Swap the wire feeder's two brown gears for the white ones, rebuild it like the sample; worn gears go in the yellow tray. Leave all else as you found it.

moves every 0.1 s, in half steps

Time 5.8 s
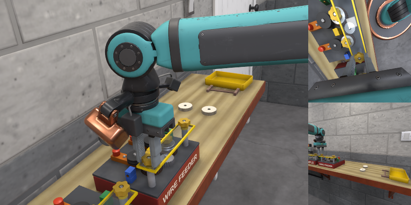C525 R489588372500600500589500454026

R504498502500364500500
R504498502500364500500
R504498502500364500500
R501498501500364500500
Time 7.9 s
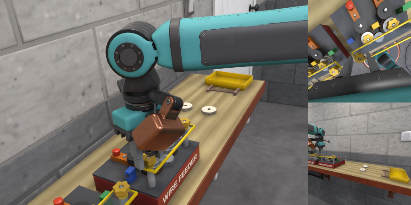C525 R489588372500600500581500559040

R501498501499636501500
R501498499501636501500
R501498499500636500500
R501500499500636500500
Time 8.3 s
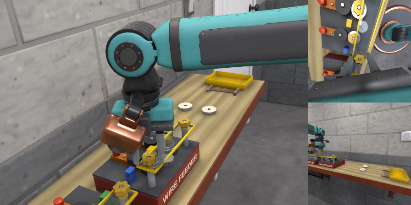C525 R489588372500600500598500482040

R503498500499634501500
R504498499501634501500
R503498497501636501500
R501498499501636501500
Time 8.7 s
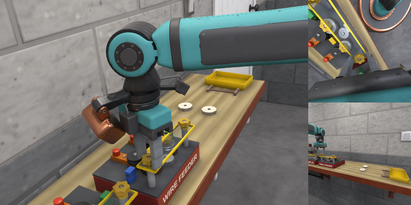C525 R489588372500600500555500416040

R501498499500636500500
R503498500500636500500
R501498499500636500500
R501498499501636501500
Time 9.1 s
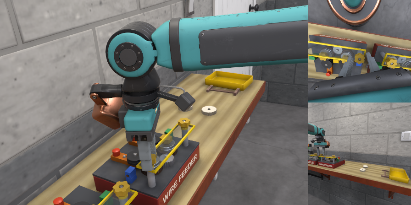C525 R489588372500600500476500403040

R501498499501634501500
R503498500500634500500
R503498500500636500500
R501498499500636500500
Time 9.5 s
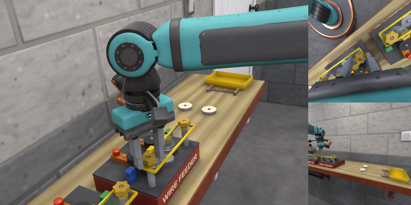C525 R489588372500600500413500451040

R501498499500636500500
R501498499500636500500
R501498499500636500500
R501498499500636500500
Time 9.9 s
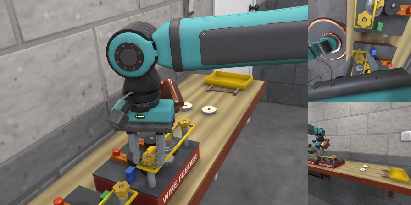C525 R489588372500600500402500520040

R501498499500634500500
R503498500500636500500
R503498500500636500500
R503498500500630500460
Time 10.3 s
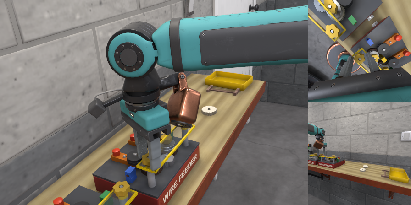C525 R489588372500600500456500590040

R501498499500594500500
R501498499500550500500
hold
R501498499500498500500
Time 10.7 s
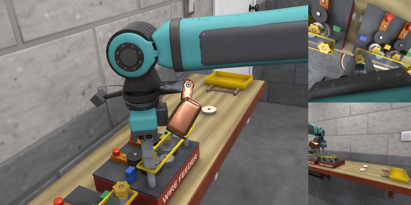C525 R489588372500600500497500600026

R501498499500458500500
R501498499500414500500
R501498499500380500500
R501498499500368500500
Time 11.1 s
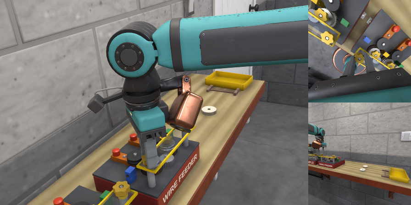C525 R489588372500600500458500591026

R501498499500366500500
R501498499500364500500
R501498499500364500500
R501498499500364500500
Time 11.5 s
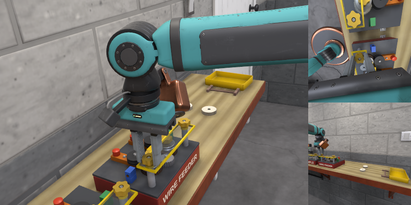C525 R489588372500600500405500532026

R503498497500364500500
R503498497500364500500
R503498497500364500500
R503498497500364500500
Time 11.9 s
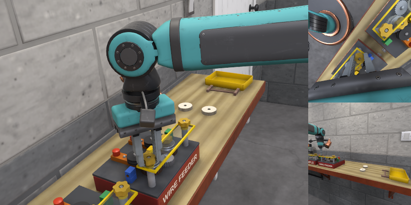C525 R489588372500600500412500453026

R503498497501364499500
R503498497501364499500
R503498497500364500500
R503498497500364500500
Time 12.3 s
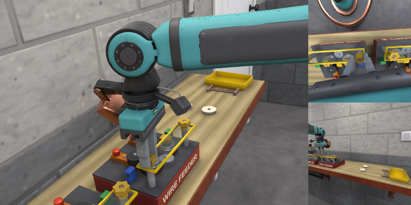C525 R489588372500600500474500404026

R504498499500366500500
R504498499501366501500
R504498499501364501500
R504498499501364501500
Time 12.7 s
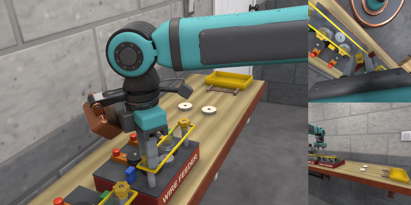C525 R489588372500600500543500410026

R503498500501364501500
R503498500501364501500
R503498500501364501500
R503498500501364501500
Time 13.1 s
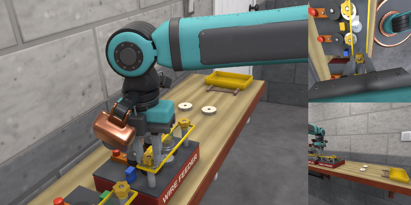C525 R489588372500600500598500479026

R503498500501364501500
R503498500501364501500
R503498500501364501500
R501498499500366500500
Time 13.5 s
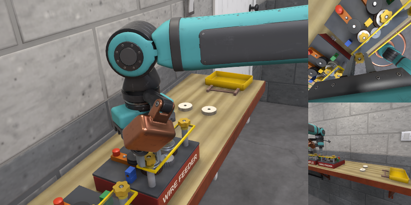C525 R489588372500600500582500557026

R501498499500382500500
R501498499500424500500
R501498499500464500500
hold
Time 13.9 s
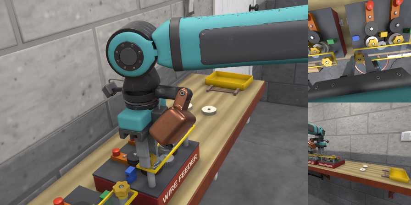C525 R489588372500600500541500591026

hold
hold
R501498499500500500514
hold
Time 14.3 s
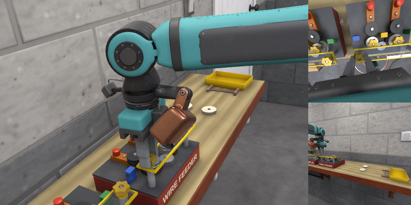C525 R489588372500600500541500591036

hold
hold
R503498500501518501500
R503498500501560501500
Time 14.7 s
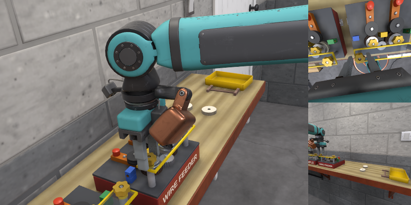C525 R489588372500600500545500589040

R503498500500602500500
R501498499499626501500
R501498499499634501500
R501498499500636503500
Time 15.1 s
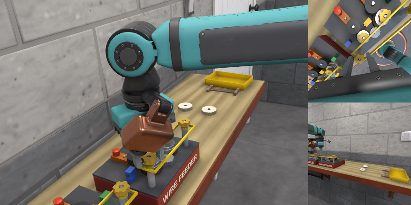C525 R489588372500600500593500536040

R503498500500636500500
R501498499500636500500
R501498499500636500500
R501498499501636501500
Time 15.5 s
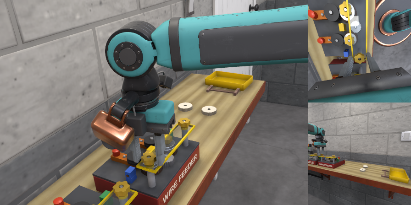C525 R489588372500600500590500457040

R503498500501634501500
R503498500499634501500
R501498499499636501500
R501498499500636500500
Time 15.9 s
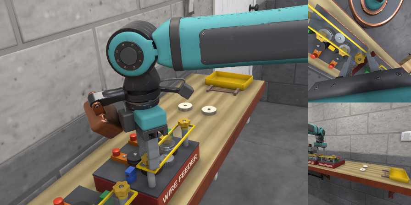C525 R489588372500600499530500405040

R501498499500636500500
R503498500500636500500
R503498500501636501500
R501498499501636501500
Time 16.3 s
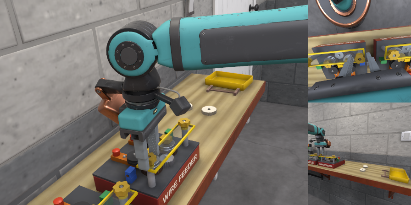C525 R489588372500600500460500408040

R501498499500634500500
R501498499500636500500
R501498499500636500500
R501498499500636500500
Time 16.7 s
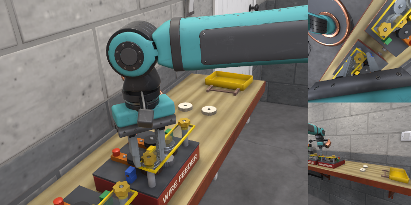C525 R489588372500600500403500476040

R501498499500634500500
R503498500500634500500
R501498499500636500500
R501498499500636500500
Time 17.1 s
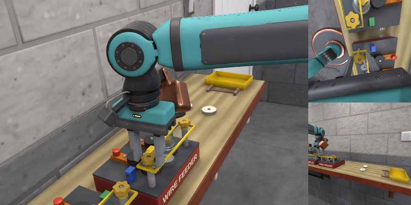C525 R489588372500600500416500554040

R501498499500636500500
R503498500500636500500
R503498500500634500460
R503498500499604501500
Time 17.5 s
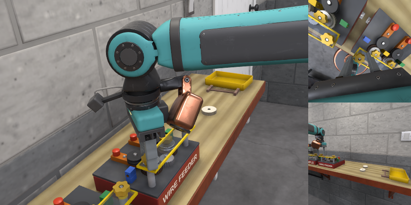C525 R489588372500600501480499598030

R501498499499558501500
hold
hold
R501498499500468500500
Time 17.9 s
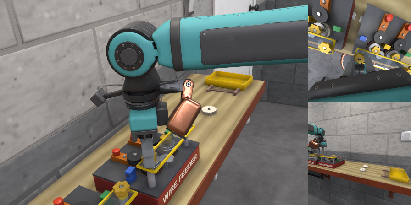C525 R489588372500600500496500600026

R501498499500424500500
R501498499500384500500
R501498499500368500500
R501498499500364500500
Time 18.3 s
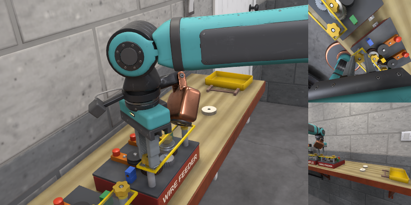C525 R489588372500600500436500577026

R501496499500364500500
R501496499500364500500
R501496499500366500500
R501496499500366500500
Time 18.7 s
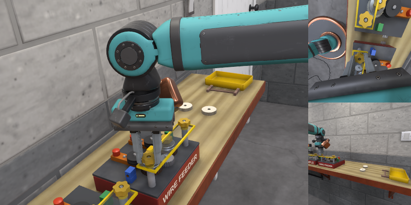C525 R489588372500600500400500506026

R503496497501364499500
R503496497501364499500
R503496497501364499500
R503496497501364499500
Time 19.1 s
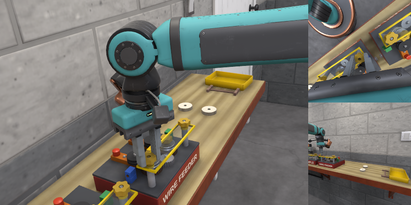C525 R489588372500600500427500432026

R503494497501364499500
R503494497501364499500
R503494497501364499500
R504494499501364499500
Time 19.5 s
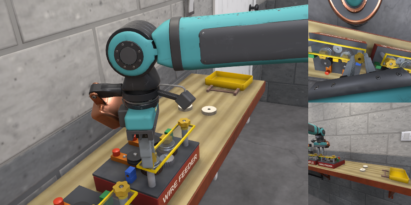C525 R489588372500600500500500400026

R503494500501364501500
R503494500501366501500
R503494500501366501500
R503494500503364500500
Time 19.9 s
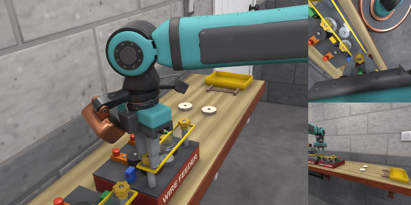C525 R489588372500600499572500431026

R503492500501364501500
R503492500501364501500
R503492500501364501500
R501492499501364501500
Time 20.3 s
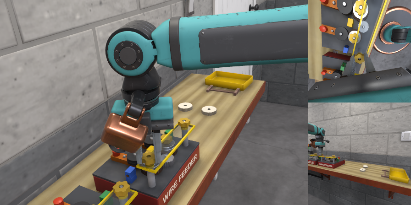C525 R489588372500600500600500506026

R501492499501364501500
R501492499501364501500
R501492499501364501500
R501492499500374500500
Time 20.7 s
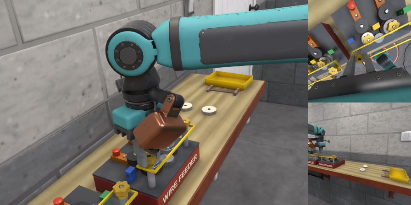C525 R489588372500600500564500577026

R501492499500414500500
hold
hold
hold
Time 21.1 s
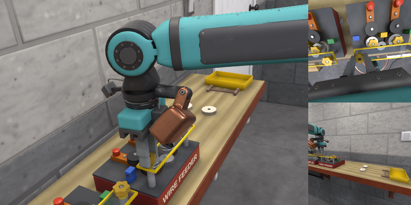C525 R489588372500600500541500591026

R501492499499500501514
hold
hold
R503500500500528500500
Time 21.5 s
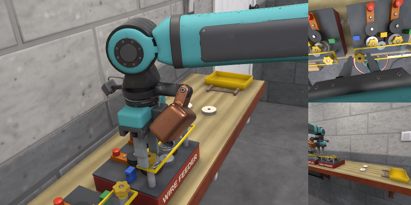C525 R489587372500600500541500591040

R503500500500572500500
R503500500500612500500
R501498499500630500500
R501498499500634500500
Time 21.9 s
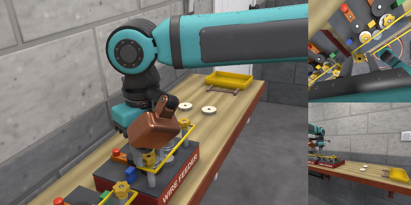C525 R489587372500600500587500549040

R501498499500636500500
R501500499500636500500
R501500499500636500500
R503500500501636501500
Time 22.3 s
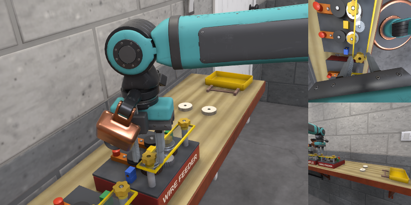C525 R489587372500600500595500470040

R503498500501636501500
R503498500501636501500
R501498499499636501500
R501498499499636501500
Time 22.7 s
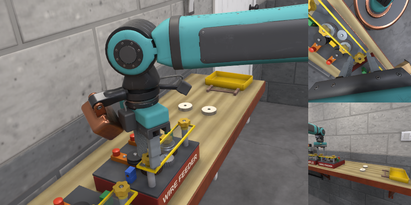C525 R489587372500600500544500410040

R503498497500636500500
R501498499500634500500
R501500499500634500500
R503500500501636501500
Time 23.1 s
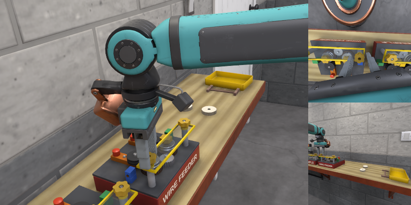C525 R489587372500600499465499406040

R503500500500636500500
R501498499500636500500
R501498499500636500500
R501498499500636500500
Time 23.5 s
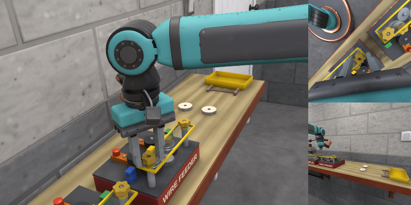C525 R489587372500600500408500462040

R503498500500636500500
R501498499500634500500
R501500499500634500500
R501500499500636500500
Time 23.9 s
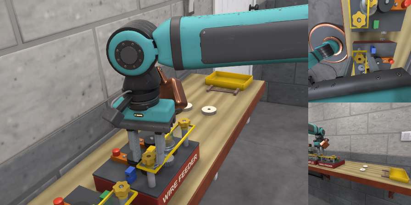C525 R489588372500600500409500541040

R503500500500636500500
R503498500500636500500
R501498499500636500500
R501498499500628500460
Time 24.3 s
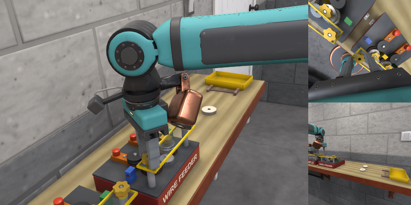C525 R489588372500600500458500591040

R501498499500590500500
R503498500500546500500
hold
R501498499499494501500
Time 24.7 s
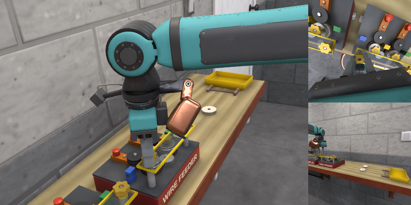C525 R489588372500600500497500600026

R501498499500454500500
R501498499500410500500
R501496499500378500500
R501496499500368500500
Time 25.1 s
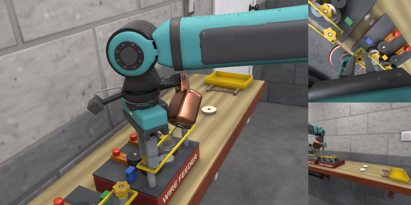C525 R489588372500600500448500585026

R501496499500366500500
R501496499500364500500
R501496499500364500500
R501496499500364500500
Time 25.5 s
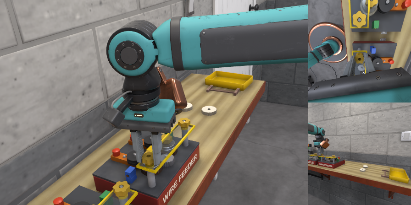C525 R489588372500600500402500520026

R501496499501364499500
R501496499501364499500
R501494499501364499500
R501494499501364499500
